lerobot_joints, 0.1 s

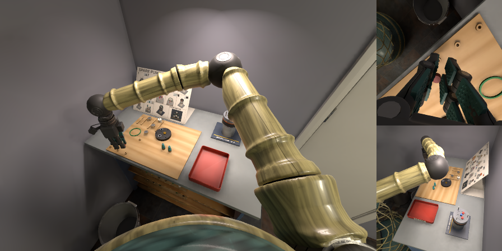R joints 103 7 73 96 -78 -74 -1, 654 209 970, 0 0 -100, 100 -7 0, 14. Torso joints 667. Base. Head -13 43. Camera 131 -18 1521, 71 -17 -68, -23 -97 0
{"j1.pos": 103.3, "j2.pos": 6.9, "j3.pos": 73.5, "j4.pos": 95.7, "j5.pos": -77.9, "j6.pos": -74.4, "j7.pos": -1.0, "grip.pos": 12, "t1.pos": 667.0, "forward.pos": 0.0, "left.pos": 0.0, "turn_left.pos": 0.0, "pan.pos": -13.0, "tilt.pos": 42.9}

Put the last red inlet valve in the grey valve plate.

{"j1.pos": 104.9, "j2.pos": 12.9, "j3.pos": 74.3, "j4.pos": 100.6, "j5.pos": -77.7, "j6.pos": -75.9, "j7.pos": -5.5, "grip.pos": 9, "t1.pos": 668.1, "forward.pos": 0.0, "left.pos": 0.0, "turn_left.pos": 0.0, "pan.pos": -13.0, "tilt.pos": 42.9}
